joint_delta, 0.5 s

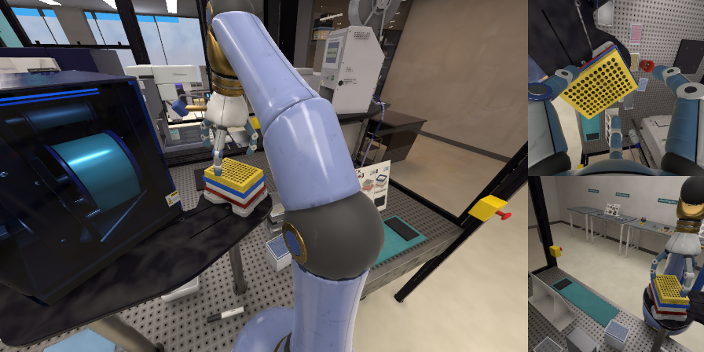R joints -22 2 -18 58 7 108 33, 420 56 563, 19 12 -97, 88 -46 12, 113, tips 0 -64 146, 56 32 147, -56 32 147. Torso joints 582. Base. Camera 22 118 765, 76 -31 -56, -38 -92 0

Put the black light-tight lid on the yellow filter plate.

R577414447564487362582502t500500500i501501500m500500500
